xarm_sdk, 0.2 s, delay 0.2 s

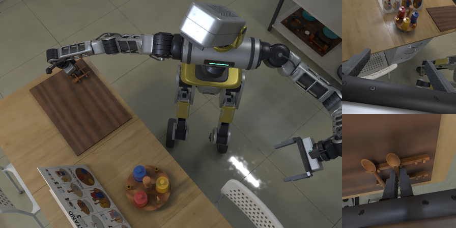R -39 -691 29, -24 24 -94, -70 -71 0, 7. L 467 248 380, 16 -75 -65, -97 -24 4, 110. Base. Camera 864 -127 1511, -43 -3 -90, -10 99 2
right.set_servo_cartesian([-38.8, -691.3, 29.0, -179.9, 20.1, -44.6])
right.set_gripper_position(51)
left.set_servo_cartesian([466.8, 248.4, 380.0, 176.9, -49.7, -73.5])
left.set_gripper_position(850)
base.move(0.0, 0.0, 0.0)

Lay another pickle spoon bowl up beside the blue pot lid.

right.set_servo_cartesian([-36.1, -689.6, 45.3, -179.9, 20.0, -44.6])
right.set_gripper_position(3)
left.set_servo_cartesian([466.9, 248.5, 380.0, 176.9, -49.8, -73.5])
